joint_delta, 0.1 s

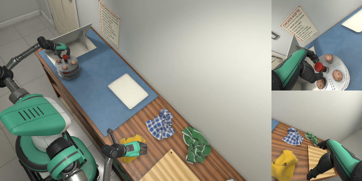R joints 106 99 -49 134 -102 97 -127, 378 -387 304, 21 -11 -97, 88 -41 24, 96, tips 15 -12 123, 21 106 124, 4 106 125, -13 107 122, -28 104 102. L joints 81 102 -49 107 93 -75 14, 439 488 223, 1 -1 -100, -100 -9 -1, 39, tips 16 -20 124, 23 -74 125, 7 -74 125, -10 -41 59, -21 -40 54. Torso joints 207. Base. Camera 116 -484 1354, 42 31 -85, 74 -65 13

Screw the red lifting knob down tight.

R500499500500500500500500t500500500 L473483537547375433740501t500500500i500499500m500500500r500501504l500501505 B500500500
